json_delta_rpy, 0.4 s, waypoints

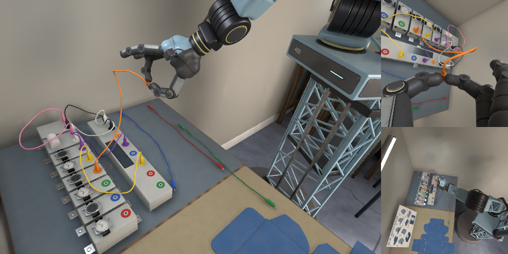R 724 58 300, 68 -21 -70, 44 -65 63, 4, tips 0 -17 159, 30 101 173, 0 10 161, -30 101 173. Base. Camera 756 662 612, -22 -76 -61, -97 21 9

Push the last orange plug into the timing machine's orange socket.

{"arm": {"position": {"x": 60.0, "y": -24.2, "z": -0.6}, "rotation": {"roll": 15.5, "pitch": -10.1, "yaw": -19.1}, "grip": 0.00, "thumb": {"thumb_x": 0.0, "thumb_y": 21.2, "thumb_z": -13.7}, "index": {"index_x": 0.0, "index_y": -2.0, "index_z": 1.0}, "middle": {"middle_x": 0.0, "middle_y": -30.9, "middle_z": -23.8}, "ring": {"ring_x": 0.0, "ring_y": -3.2, "ring_z": 1.4}}, "base": {"forward": -0.1, "left": 0.0, "turn_left": 0.0}}
